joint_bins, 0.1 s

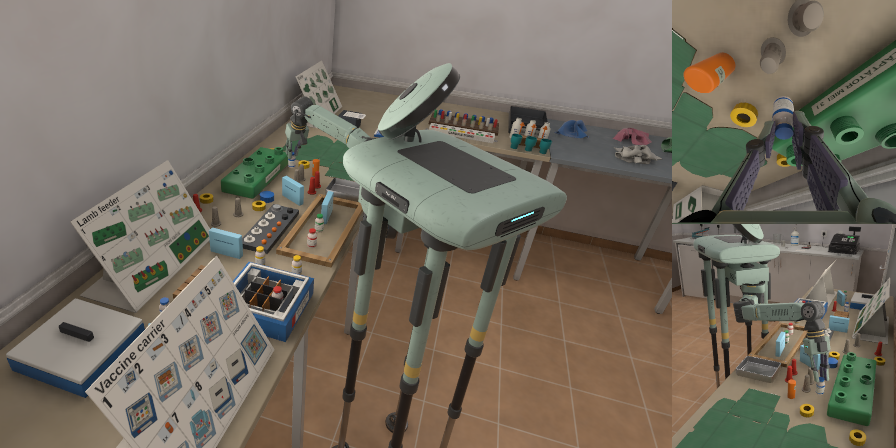R joints 38 101 -79 62 -96 87 -149, 940 -83 105, 35 -4 -94, 11 99 0, 22. Torso joints 601. Base. Camera -730 871 949, 68 -50 -53, -55 -83 7

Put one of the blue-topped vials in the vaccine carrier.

125 131 133 122 127 133 125 26 128 128 128 128
